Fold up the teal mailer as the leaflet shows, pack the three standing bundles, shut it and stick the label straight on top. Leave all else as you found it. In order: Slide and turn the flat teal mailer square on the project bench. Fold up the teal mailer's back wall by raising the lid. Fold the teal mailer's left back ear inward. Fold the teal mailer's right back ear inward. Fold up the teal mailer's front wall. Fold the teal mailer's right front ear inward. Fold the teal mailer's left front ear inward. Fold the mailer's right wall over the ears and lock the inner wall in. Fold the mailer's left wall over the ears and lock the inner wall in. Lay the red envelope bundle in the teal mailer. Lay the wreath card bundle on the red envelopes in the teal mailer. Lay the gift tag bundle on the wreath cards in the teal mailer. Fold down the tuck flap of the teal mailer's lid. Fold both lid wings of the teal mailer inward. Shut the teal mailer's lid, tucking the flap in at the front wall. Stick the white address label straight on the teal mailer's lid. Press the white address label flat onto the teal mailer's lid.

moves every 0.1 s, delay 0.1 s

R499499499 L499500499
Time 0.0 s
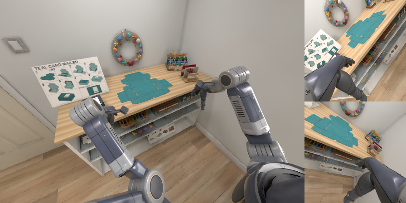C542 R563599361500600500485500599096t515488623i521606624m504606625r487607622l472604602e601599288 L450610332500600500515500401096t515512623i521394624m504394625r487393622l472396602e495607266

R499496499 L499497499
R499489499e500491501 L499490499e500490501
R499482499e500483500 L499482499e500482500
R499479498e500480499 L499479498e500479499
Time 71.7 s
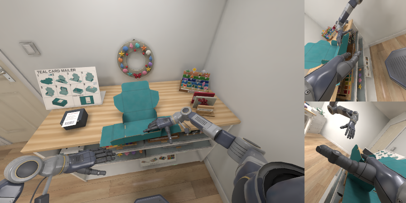C542 R505654343455588488413453485083t623519541i526640602m504594625r487591622l468592608e591606294 L433639288503600501416504446031t564403578i526362603m504352607r483362604l461381590e391603202

Rm499499501 L501501500t497499500m500498498l499497496
L501509504
Rm500500502 L501519509500501500500
Rm500501502 L499522513
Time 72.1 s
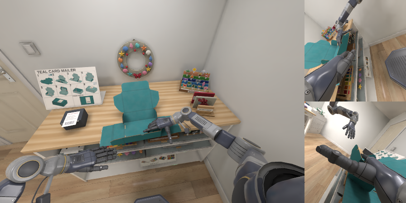C542 R505654343455588488413453485083t623519541i526640602m503594625r487591622l468592608e591606294 L433642289503600501416504446029t556396574i527357597m504347602r482355597l460378586e391605204

Rm501501502 L499521515
Rm501500501 L497514519
Rm501499499 L495506524501501501500
Rm501498497 L494500526500501502500
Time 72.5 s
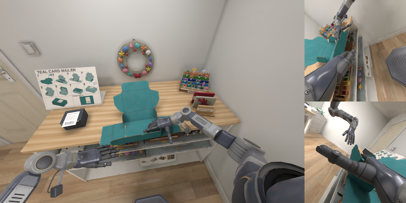C542 R505654343454588488413453485084t623519541i526640602m504596627r487591622l468592608e591606294 L432649297503600501415503447029t556396574i527357597m504347602r482355597l460377585e390608213

R500502498500500500500m500499497 L493496525499501503500
Rm500498497 L491493524498501504500
Rm499499499 L490492523498502503500
Rm499500501 L492492524499503503500
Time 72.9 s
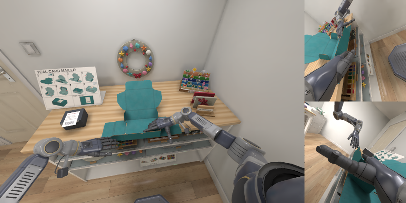C542 R505654343455588488413453486083t623519541i526640602m505594624r487591622l468592608e591606293 L429648307499600499414499448029t556396574i527357597m504347602r482355597l460377585e386606223

Rm500501502 L496492524499504504500e490486534
Rm500501502 L503493524498506504500e492484538
Rm500500502 L509493524498509505500
Ri502500499m500500502 L516492521499510505500
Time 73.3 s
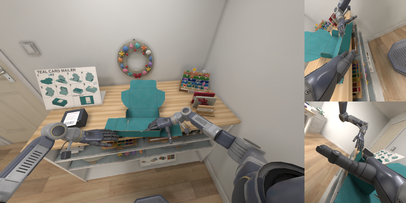C542 R505654343455588488413453486084t623519541i525640602m504595625r487591622l468592608e591606293 L427645318494600496411493454029t556396574i527357597m504347602r483356598l460377585e382601238

Ri505501498m501498502 L520492517499509505500
Ri508501498 L521492517499507504500
Ri510501498m501496500 L522493517499507504500r500497496
Ri512501499m500496499 L524494512499507504500m501497496
